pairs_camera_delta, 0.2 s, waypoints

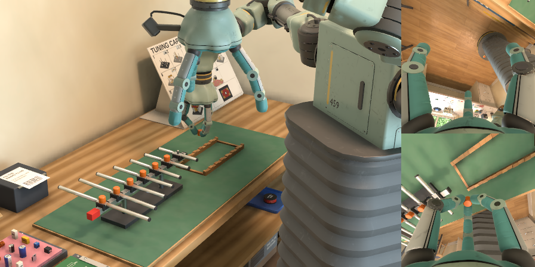R 0 -9 1919, -1 92 40, 100 2 -3, 11, tips 0 -15 146, 12 6 146, -12 6 147. L 13 -51 1042, -1 92 40, -38 -37 85, 142, tips 0 82 147, 71 -41 147, -71 -41 147. Base. Camera 906, 1 -92 -40

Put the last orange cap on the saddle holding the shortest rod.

R: position x=-51 y=+17 z=-40 rotation rx=-0.1 ry=-0.1 rz=+0.1 grip=-11 thumb thumb_x=+0 thumb_y=+9 thumb_z=-4 index index_x=-11 index_y=-6 index_z=-6 middle middle_x=+12 middle_y=-7 middle_z=-7 | L: position x=+0 y=+0 z=+0 | base forward=+0 left=+0 turn_left=+0.0
